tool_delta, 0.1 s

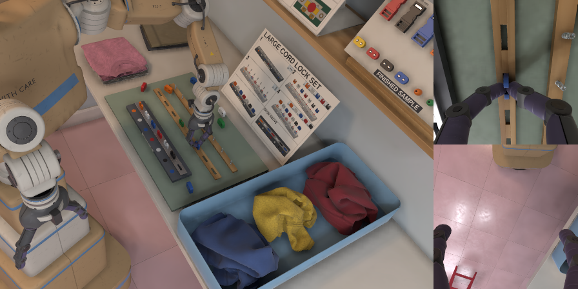R -211 803 413, 0 100 0, 63 0 77, 126, tips 0 -74 146, 0 74 147. L 95 1115 964, 0 100 0, 86 0 52, 0, tips 0 10 146, 0 -7 146. Base. Camera 1153, 11 75 65, 99 -14 0

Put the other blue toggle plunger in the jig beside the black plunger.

R500500500500500500500 L499499481500499500499t500491496i500512494 B500500500
